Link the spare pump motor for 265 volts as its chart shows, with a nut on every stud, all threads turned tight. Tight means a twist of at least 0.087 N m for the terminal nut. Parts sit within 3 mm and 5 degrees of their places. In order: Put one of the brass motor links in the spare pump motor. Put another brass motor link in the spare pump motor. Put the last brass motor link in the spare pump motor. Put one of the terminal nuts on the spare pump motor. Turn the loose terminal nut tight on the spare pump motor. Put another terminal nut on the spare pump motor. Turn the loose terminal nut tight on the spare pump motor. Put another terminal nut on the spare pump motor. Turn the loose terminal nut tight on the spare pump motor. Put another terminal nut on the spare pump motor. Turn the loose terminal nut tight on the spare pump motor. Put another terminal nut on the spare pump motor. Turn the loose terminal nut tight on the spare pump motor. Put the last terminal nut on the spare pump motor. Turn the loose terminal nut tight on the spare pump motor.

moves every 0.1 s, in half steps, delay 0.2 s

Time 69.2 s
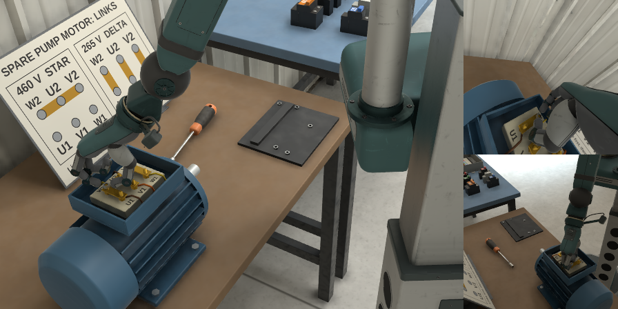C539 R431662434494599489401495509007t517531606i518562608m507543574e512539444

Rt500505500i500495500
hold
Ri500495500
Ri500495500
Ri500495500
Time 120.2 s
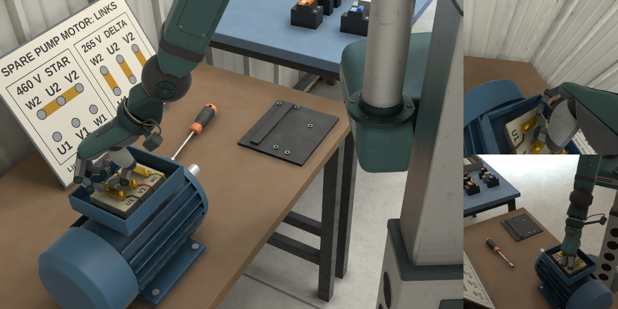C539 R431663434494599489401495509000t513537606i523555609m507544571e512539444

hold
Rt502500499i499502499
Rt501498499i500505499
Rt499498499
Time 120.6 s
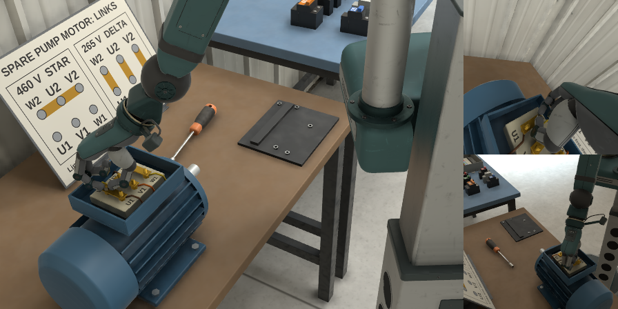C539 R430663434494599489401495509000t518535606i519557609m507544571e512539444

R500498500t496499500i504503500
Rt493500500i507499500
Rt491502500i509497500
Rt493502500i506496500
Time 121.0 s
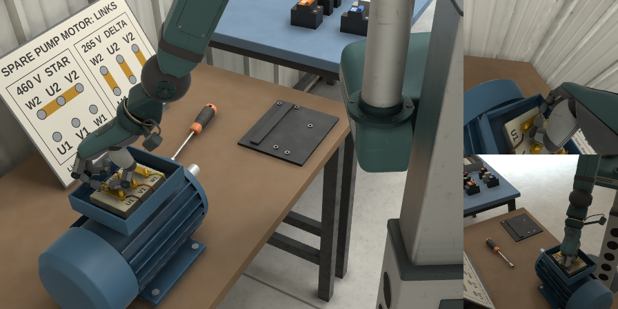C539 R430663434494599489401495509004t517534605i520561608m507544571e512540444

Rt497504500i501495500
Rt502506500i497494499
Rt505507499i495493498
Rt505504499
